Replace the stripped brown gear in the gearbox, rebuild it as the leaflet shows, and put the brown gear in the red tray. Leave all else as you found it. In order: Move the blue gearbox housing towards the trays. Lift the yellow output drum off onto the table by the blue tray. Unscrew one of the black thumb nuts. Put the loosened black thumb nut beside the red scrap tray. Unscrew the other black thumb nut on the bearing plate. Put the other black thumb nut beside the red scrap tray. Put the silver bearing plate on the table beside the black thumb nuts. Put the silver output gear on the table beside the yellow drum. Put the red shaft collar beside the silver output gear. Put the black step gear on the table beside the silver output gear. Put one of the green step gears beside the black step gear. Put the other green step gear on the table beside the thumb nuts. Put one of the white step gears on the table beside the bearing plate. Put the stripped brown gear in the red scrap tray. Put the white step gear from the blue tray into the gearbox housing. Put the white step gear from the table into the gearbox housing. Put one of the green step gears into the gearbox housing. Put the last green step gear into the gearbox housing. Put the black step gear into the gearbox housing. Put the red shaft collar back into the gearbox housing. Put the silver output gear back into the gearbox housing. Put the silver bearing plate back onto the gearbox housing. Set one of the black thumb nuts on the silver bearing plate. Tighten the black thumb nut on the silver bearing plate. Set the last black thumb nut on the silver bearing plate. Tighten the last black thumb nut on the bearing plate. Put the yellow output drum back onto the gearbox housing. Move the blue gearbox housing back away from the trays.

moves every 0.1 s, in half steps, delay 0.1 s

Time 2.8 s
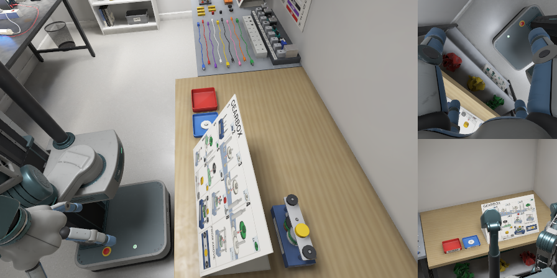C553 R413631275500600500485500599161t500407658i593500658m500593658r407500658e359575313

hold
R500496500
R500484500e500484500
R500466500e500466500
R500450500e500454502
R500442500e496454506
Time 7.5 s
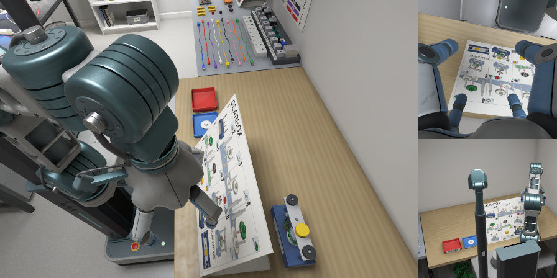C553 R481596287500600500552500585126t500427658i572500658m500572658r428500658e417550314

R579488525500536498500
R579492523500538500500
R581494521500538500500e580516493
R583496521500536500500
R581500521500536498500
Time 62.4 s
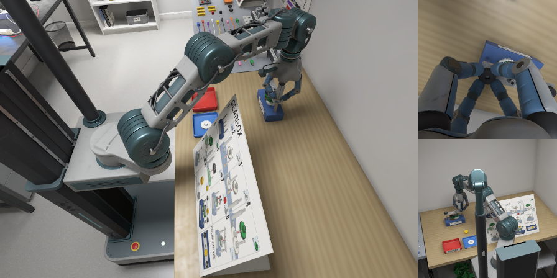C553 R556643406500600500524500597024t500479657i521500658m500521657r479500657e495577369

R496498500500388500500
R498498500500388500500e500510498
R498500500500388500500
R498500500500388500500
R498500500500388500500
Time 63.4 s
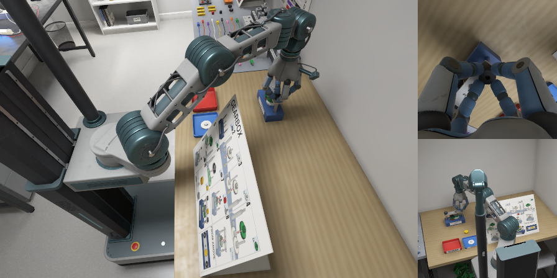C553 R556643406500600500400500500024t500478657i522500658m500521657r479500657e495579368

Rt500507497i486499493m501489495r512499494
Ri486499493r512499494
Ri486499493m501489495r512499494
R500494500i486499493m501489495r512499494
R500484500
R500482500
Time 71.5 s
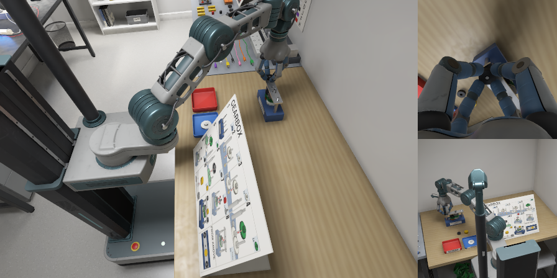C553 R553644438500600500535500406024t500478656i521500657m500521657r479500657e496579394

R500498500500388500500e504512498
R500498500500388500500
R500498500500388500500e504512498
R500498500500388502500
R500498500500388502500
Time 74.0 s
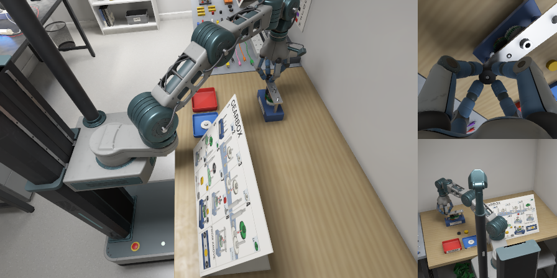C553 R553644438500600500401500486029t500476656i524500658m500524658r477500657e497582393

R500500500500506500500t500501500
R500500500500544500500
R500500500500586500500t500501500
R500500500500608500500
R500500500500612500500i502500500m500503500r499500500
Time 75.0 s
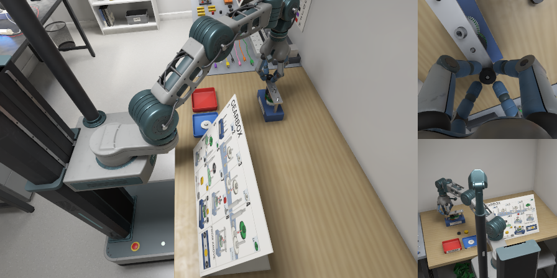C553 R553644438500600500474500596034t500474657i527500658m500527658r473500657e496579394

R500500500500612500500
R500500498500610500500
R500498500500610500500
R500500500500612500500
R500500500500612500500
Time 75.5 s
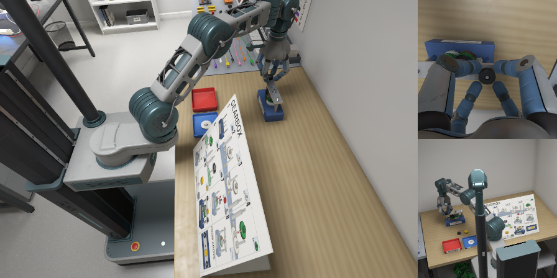C553 R553644438500600500568500573035t500473657i527500658m500527658r473500657e495578395

R500500500500612500500
R500500500500612500500
R500500500500610500500
R500500498502610500500
R500498500502612500500
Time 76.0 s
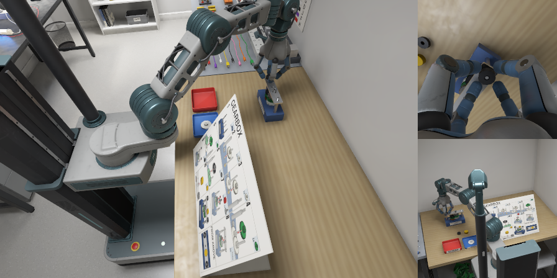C553 R553644438500600500598500480035t500473657i527500658m500527658r473500657e494576397

R500498500500612500500
R500500500500612500500
R500500500500612500500e498496502
R500498498500612500500
R500500498500610500500
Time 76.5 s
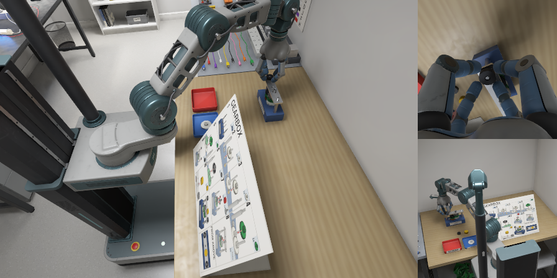C553 R553644438500600500533500406035t500473657i527500658m500527658r473500657e493574398

R498500502500610500500
R498500502500604500500
R500500500500566500500
R500500500500526500500
hold
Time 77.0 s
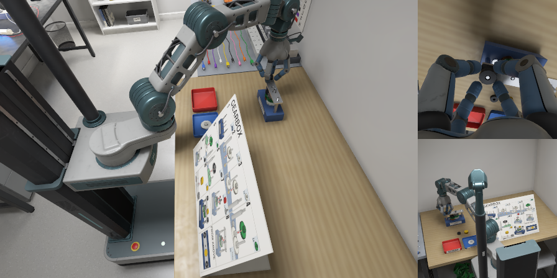C553 R553644438500600500457500410035t500473657i527500658m500527658r473500657e492573400

hold
Rt500504500i495500500m500495500r505500500
hold
Rt500504500i495500500m500494500
Rt500504500i499500500m500499500r505500500
Rt500504500r499500500
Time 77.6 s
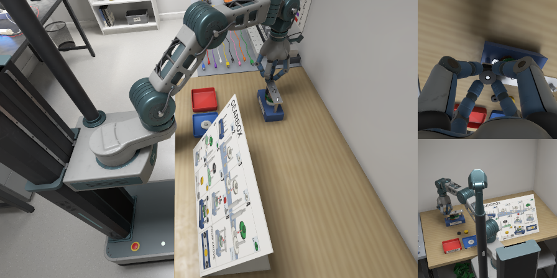C553 R553644438500600500455500411028t500477657i524500658m500524658r477500657e492573400

Rt500502499i494500497m500494497r504500498
Rt500505497i487500494m500486494r511500495
Rt500509495i482500492m500481491r517500492
R500500500500492500500
R500498500500454500500i483500492
R500498500500414500500r516500492
R500498500500392500500t500510495i482500491m500481490r517500491
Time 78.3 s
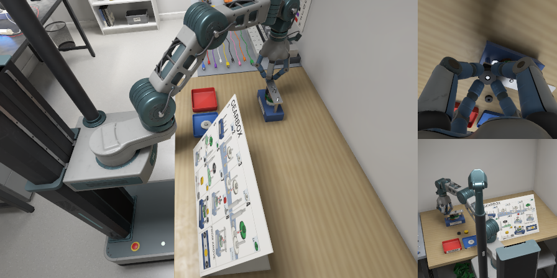C553 R553644438500600500467500406024t500479657i522500657m500522657r479500657e493573400

R500498500500388500500
R500498500500388500500
R502498500502388500500
R502498500502388500500
R500498500500388500500e507512487
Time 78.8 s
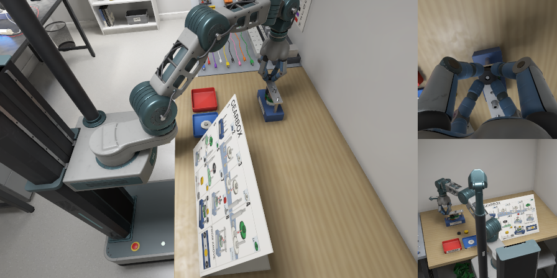C553 R553644438500600500570500428024t500479656i522500657m500521657r479500657e494574398

R500498500500388500500
R502498500500388500500
R500498502500388500500
R500498502500388500500
R500498502500388500500
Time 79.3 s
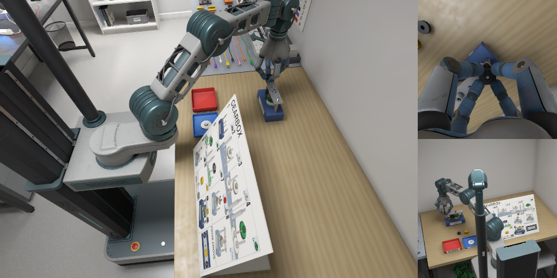C553 R553644438500600500597500522024t500479656i522500657m500521657r479500657e495576396

R500498502500388500500
R500498502500388500500
R500498502500388500500
R500498502500388500500e505514495
R500498500500388500500
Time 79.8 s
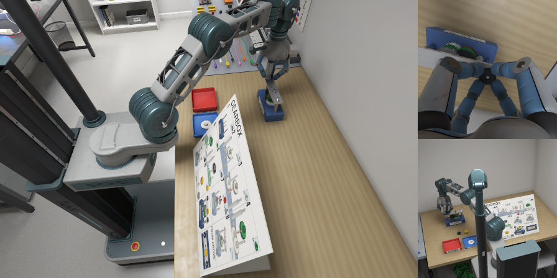C553 R553644438500600500541500591024t500479656i522500657m500521657r479500657e495578395

R500498500500388500500
R500498500500388500500
R500498500500388500500
R498498500500388500500
R498498500500390500500
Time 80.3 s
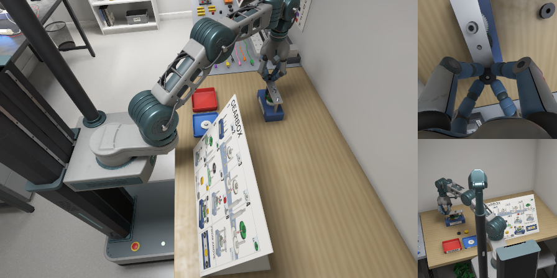C553 R554644438500600500443500583024t500479656i522500657m500521657r479500657e497580394

R498498500500390500500
R500498500500388500500
R500498500500394500500t500508497i486500494m500486494r513500494e498504498
R500498500500434500500t500503499i495500498m500495498r504500498
R500498500500476498500t500499500i501500500m500501500r499500500
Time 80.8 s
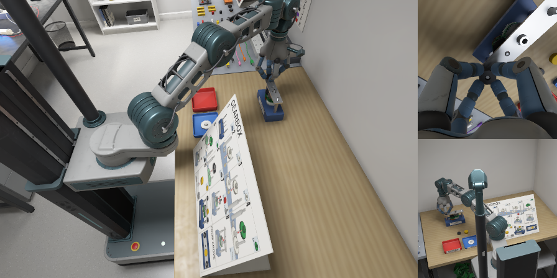C553 R553644438500600500400500497024t500479656i522500657m500521657r479500657e497583393

Rt500497500i503500500m500503500r497500500
R498500500500500500500t500497500r497500500
R500500500
hold
Rt500499500i502500500m500502500r499500500
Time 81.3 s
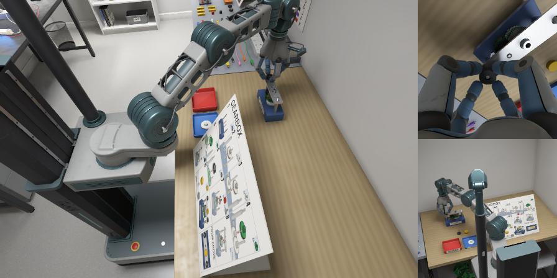C553 R554644438500600500401500486030t500475657i525500657m500525658r475500657e497583394

R498500500500508500500t500499500r499500500
R500500500500546500500t500498500r498500500
R500500500500586500500m500501500
R500500500500608500500t500499501
R500500498500612500500e498490500
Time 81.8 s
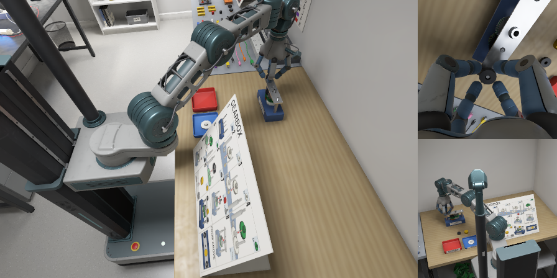C553 R553644438500600500404500527034t500473657i527500658m500526658r473500657e497582394

R500500498500612500500
R500500500500610500500
R500500500500612500500
R498498500500612500500
R500498500500612500500
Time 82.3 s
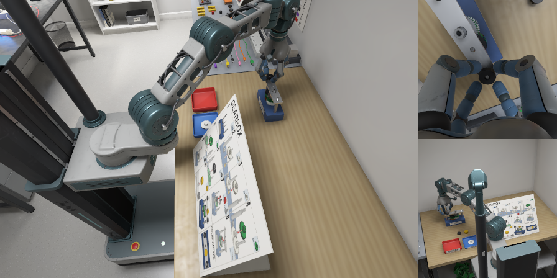C553 R553644438500600500474500596035t500473658i527500658m500527658r473500657e496580394

R500500500500610500500e500498502
R500500498500612500500
R500500498500612500500
R500500500500612500500
R500500502500610500500
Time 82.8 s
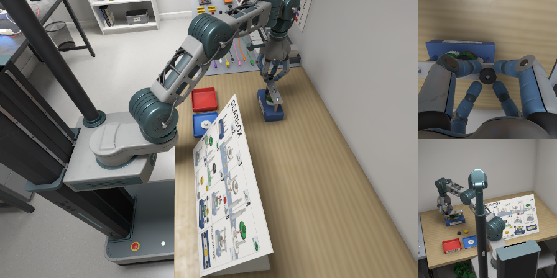C553 R553644438500600500569500573035t500473658i527500658m500527658r473500657e495578395

R500500500500610500500
R500498500500612500500
R500500500500612500500
R500500500500612500500
R500500498500612500500e498496498
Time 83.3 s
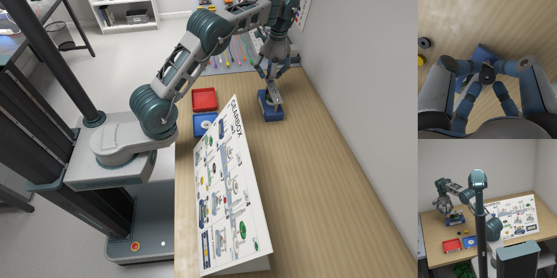C553 R553644438500600500598500479035t500473658i527500658m500527658r473500657e495576397

R500498498500612500500
R500500498500612500500
R498500502500610498500
R498500502500610498500
R500498500500612500500
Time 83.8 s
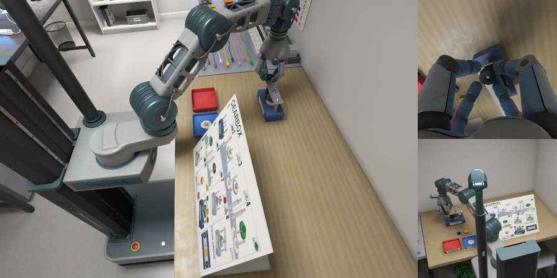C553 R553644438500600500534500406035t500473658i527500658m500527658r473500657e494574398

R500500498500612500500
R500500500500604500500
R500500500500566500500
hold
R500500500
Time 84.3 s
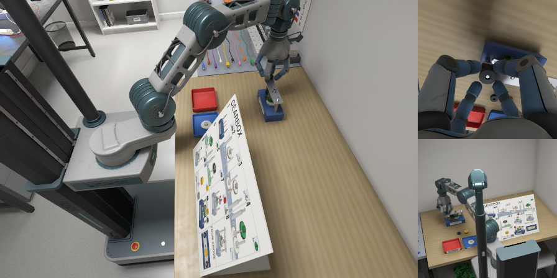C553 R553644438500600500455500411035t500473658i527500658m500527658r473500657e492573400

R498498500500500500500
hold
R500500500
Rt500506500i495500500m500495500r504500501
hold
Rt500506500i495500500m500495500r505500500
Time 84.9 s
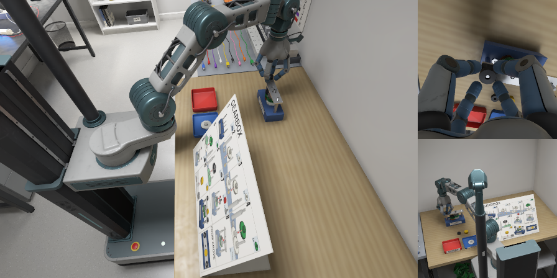C553 R553644438500600500455500411033t500474658i526500658m500526658r474500657e492573400

Rt500501500i499500500m500494500r506500500
Rm500499499r506500499
Rt500503499i497500499m500497499r502500499
Rt500509497i489500496m500491496r507500496
Rt500512495i484500493m500485493r513500493
R500500498500492500500
R500500498500454500500m500485493
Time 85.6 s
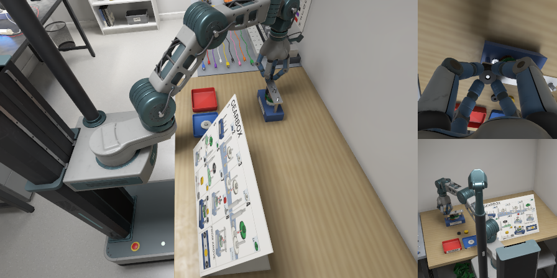C553 R553644438500600500455500411024t500479658i523500658m500522658r479500657e492573400

R500500500500414500500
R500500500500394500500t500512494i483500492m500483492r515500493
R500500500500388500500t500513494i482500491m500482491r516500492
R500500500500388500500i481500490m500480490r517500491e506510485
R500500500500388500500
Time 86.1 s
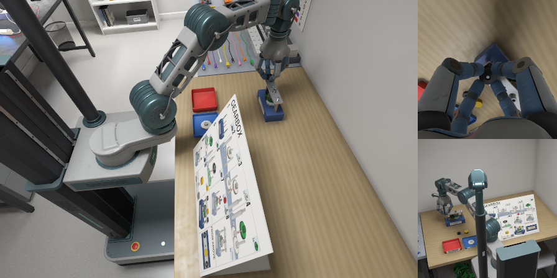C553 R553644438500600500526500403024t500479658i522500658m500522658r479500657e493574399

R500500500500388500500
R500500500500388500500
R500498500500388502500
R500498500500388502500
R500500500500388500500
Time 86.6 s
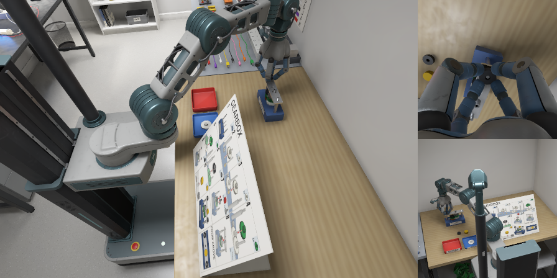C553 R553644438500600500596500471023t500479658i522500657m500522658r479500657e494576396

R500500500500388500500
R500498500500388500500
R498498502500388500500e505512493
R498500502500388500500
R498500500500388500500
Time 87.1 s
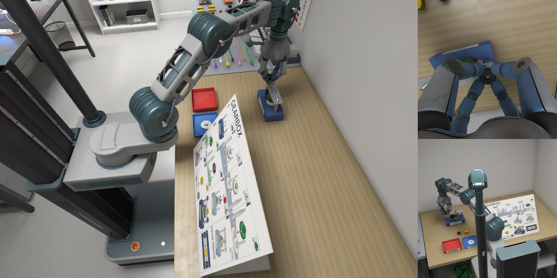C553 R553644438500600500574500567023t500479658i522500657m500522658r479500657e495577395

R498498500500388500500
R498498500500388500500
R498500500500388500500
R498500500498388500500
R498498500498388500500
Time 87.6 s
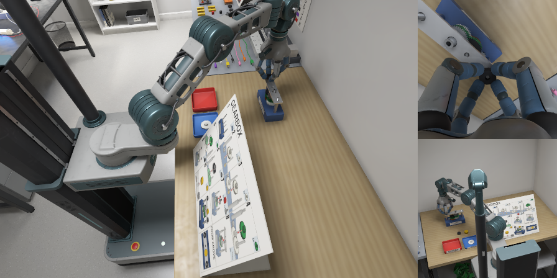C553 R554644438500600500481500598023t500479658i522500657m500522658r479500657e496579393

R498500500500390500500e504510496
R498500500500390500500
R498498500500388500500
R498500500500388500500
R498500498500396500500t500510495i486500493m500485493r513500494
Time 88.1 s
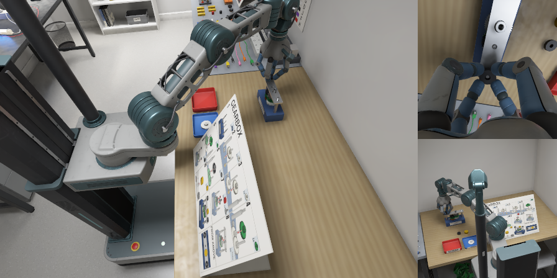C553 R553644438500600500407500535023t500479658i522500657m500521658r479500657e497582393

R498498498500434500500t500503499i495500498m500495498r504500498
R498500498500474500500t500499500i501500500m500501500r499500500
Rt500497500i503500500m500503500r497500500
Rt500495500i505500500m500505500r495500500
R500500500t500495500i505500500m500505500r495500500
